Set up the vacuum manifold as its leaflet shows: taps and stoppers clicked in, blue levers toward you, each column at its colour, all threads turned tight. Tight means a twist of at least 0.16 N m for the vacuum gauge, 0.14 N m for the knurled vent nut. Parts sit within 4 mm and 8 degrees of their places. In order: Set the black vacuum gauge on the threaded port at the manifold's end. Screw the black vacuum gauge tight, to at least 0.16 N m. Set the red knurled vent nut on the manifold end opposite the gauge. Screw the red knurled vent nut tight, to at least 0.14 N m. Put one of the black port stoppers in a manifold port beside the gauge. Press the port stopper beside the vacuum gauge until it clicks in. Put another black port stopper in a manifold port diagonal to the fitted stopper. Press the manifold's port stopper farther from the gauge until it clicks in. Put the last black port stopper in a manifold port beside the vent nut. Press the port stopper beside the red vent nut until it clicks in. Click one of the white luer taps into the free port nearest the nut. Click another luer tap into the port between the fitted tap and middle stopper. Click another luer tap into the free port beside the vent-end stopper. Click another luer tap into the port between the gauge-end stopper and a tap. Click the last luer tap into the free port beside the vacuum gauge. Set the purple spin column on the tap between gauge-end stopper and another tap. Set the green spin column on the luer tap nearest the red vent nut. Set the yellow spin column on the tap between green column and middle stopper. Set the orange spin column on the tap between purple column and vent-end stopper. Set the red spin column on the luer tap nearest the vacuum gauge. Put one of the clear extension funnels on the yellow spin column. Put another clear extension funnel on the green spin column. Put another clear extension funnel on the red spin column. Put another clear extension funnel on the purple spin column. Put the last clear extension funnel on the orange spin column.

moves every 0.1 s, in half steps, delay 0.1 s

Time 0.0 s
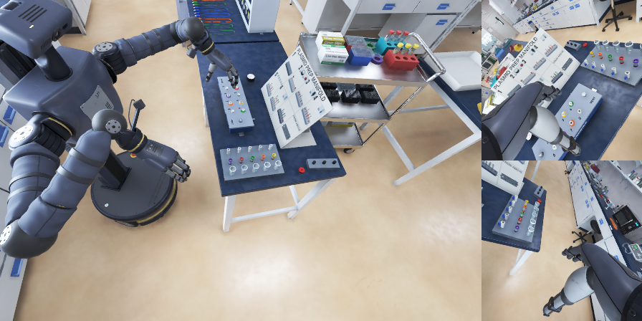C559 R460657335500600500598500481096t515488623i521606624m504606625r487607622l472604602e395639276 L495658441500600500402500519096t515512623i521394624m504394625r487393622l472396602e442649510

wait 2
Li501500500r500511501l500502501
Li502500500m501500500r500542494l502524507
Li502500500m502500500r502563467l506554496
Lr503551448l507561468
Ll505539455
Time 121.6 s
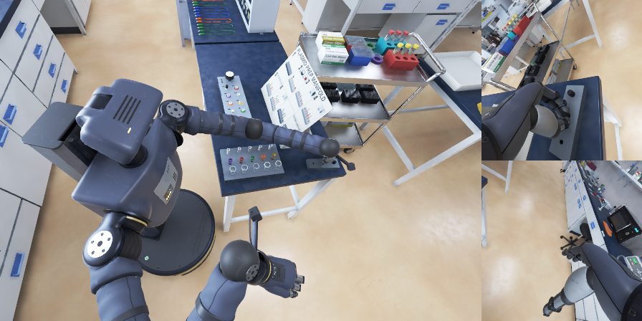C559 R539657262500600500599500483096t515488623i521606624m504606625r487607622l472604602e475639202 L619706378499600500429499430006t515466624i524444625m506446625r491460560l479460555e532680396

Lr500499498l500499498e494526466
Li498506498l500499498e493522465
L500496500r499499498e493518465
L500488500t501491497r499499499l500499499e498504481
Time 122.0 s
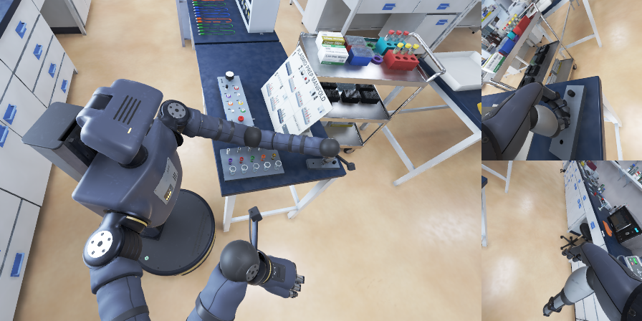C559 R539656262500600500599500483096t515488623i521606624m504606625r487607622l472604602e475639202 L619706378499600500429499430005t515465624i524444626m506446625r491459558l479459552e531685389

L500472500l500499499e503488500
L498446501t501490497i499507498r500498499e510472503
L496424501e514460502
L490406500
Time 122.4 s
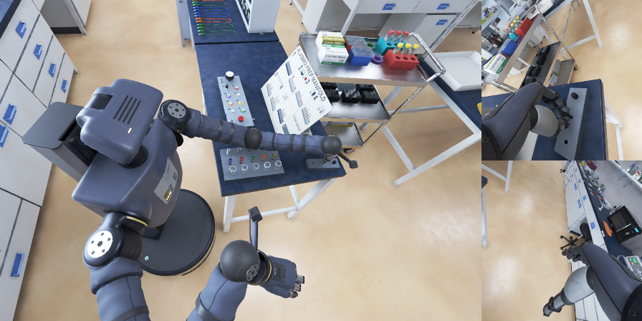C559 R539657262500600500599500483096t515488623i521606624m504606625r487607622l472604602e475639202 L619698379499600500429500430005t515465624i524444626m506446625r490458556l478458551e533681387

L482394503m500504498
L472392506t502489497i498507497
L463398511
L461416512500502500500e503482485
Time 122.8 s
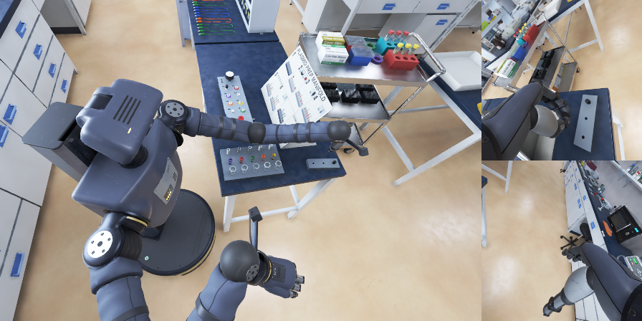C559 R539657261500600500599500483096t515488623i521606624m504606625r487607622l472604602e475639202 L616678379500600500429500430005t515465624i524445626m506446625r490457556l478458551e535673388

L463434511e497504434
L462448509e494508406
L447446516e487502394
L426442529e483492397
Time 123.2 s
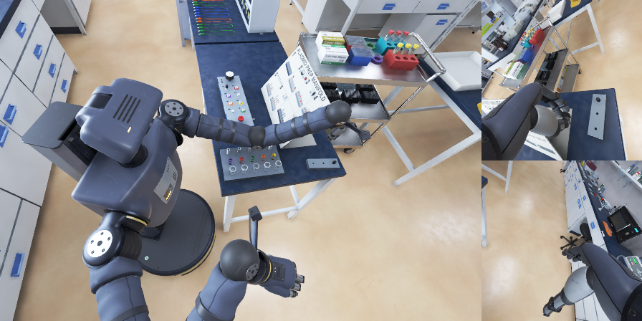C559 R539656262500600500599500483096t515488623i521606624m504606625r487607622l472604602e475639202 L607662382500600499428500431005t515465624i524444625m506446625r490457556l478458551e535671377

L412448540e480488409
L407458546e480486425
L405474550e483490445
L406486555e488494464
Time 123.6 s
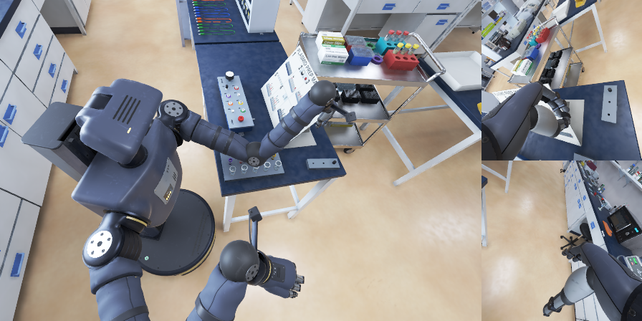C559 R538657261500600500599500483096t515488623i521606624m504606625r487607622l472604602e475639202 L590651389501600499428500431005t515465624i524444625m506446625r490457556l478458551e532669358

L406496562e490496475
L407502566e495498486
L411510568e500502500
L414518569e504504512
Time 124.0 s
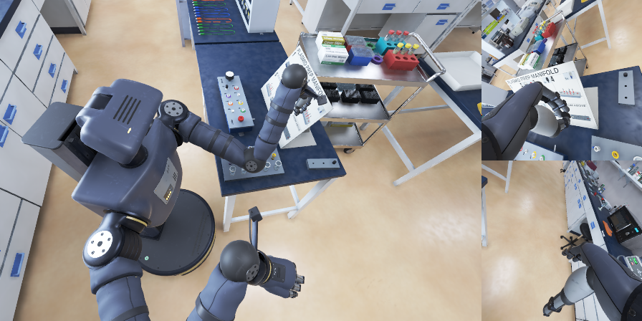C559 R539656261500600500599500483096t515488623i521606624m504606625r487607622l472604602e475639202 L567650403500600499428500431005t515465624i524444625m506446625r490457556l478458551e530668352

L418524574e507506520
L422528575e510506530
L426534577e512508536
L430538579501498502500
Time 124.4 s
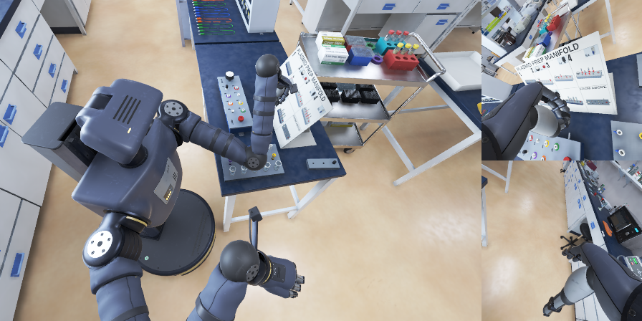C559 R539656261500600500599500483096t515488623i521606624m504606625r487607622l472604602e475639202 L552654417500600500428500430005t515465624i524444625m506446625r490457556l478458551e531669356

L434540581
L437542582
L441544584e513502556
L444546584e512476539
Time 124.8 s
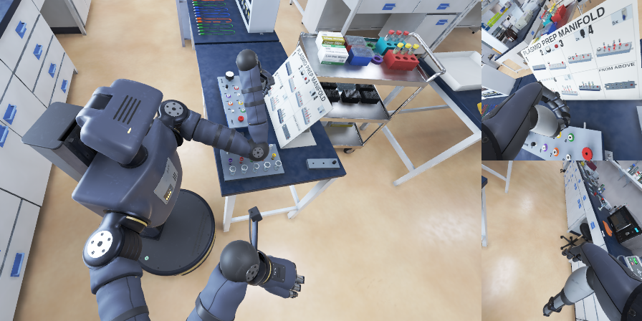C559 R539657261500600500599500483096t515488623i521606624m504606625r487607622l472604602e475639202 L537663434500600500429500430005t515465624i524444625m506446625r490457556l478458551e534671368

L448550583e510452530
L454552584e510466543
L458556586e506494566
L462560588e502512574
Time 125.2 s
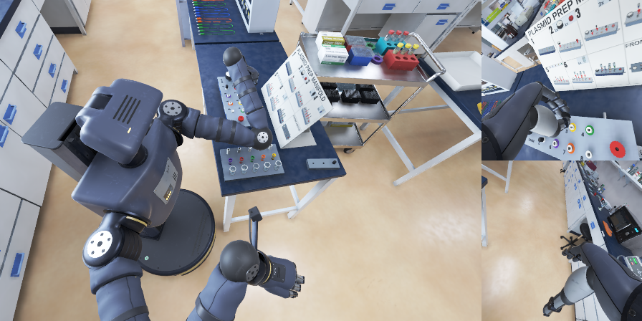C559 R538656261500600500599500483096t515488623i521606624m504606625r487607622l472604602e475639202 L526674452500600500429500430005t515465624i524444625m506446625r490457556l478458551e536664377

L469558577
L474552565
L483540543
L493528523e498498514
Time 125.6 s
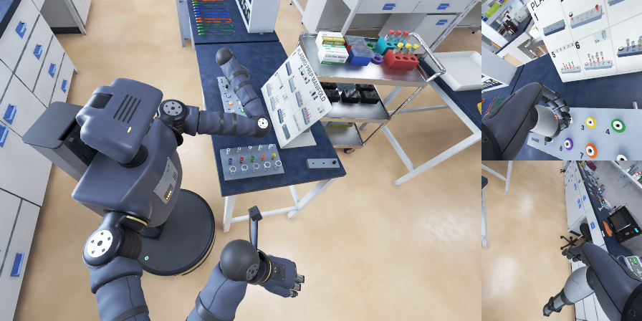C559 R539656262500600500599500483096t515488623i521606624m504606625r487607622l472604602e475639202 L518686468500600500429499430005t515465624i524444625m506446625r490457556l478458551e536667392

L499516508e502490499
hold
Lt501489497m500503499
L500498500
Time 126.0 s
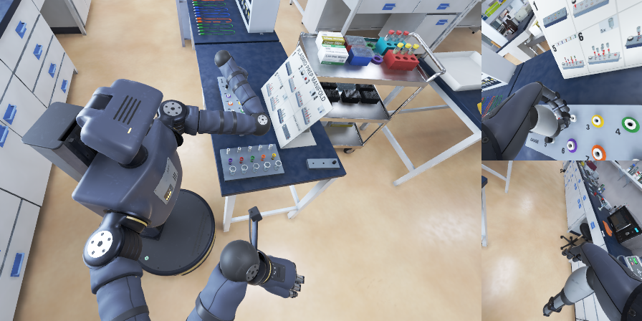C559 R539657261500600500599500483096t515488623i521606624m504606625r487607622l472604602e475640202 L517690472500600500429500430005t515465624i524444625m506446625r490457556l478458551e536666394

hold
hold
L500508500
L500518500
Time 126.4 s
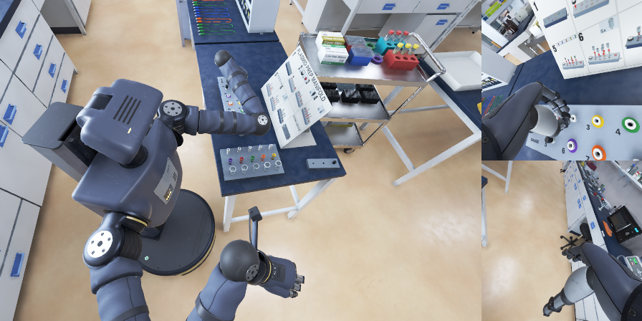C559 R539657262500600500599500483096t515488623i521606624m504606625r487607622l472604602e475639202 L517690472499600500429500430005t515465624i524444625m506446625r490457556l478458551e536666394

L500520500
L500518500
L498516501
L498516501
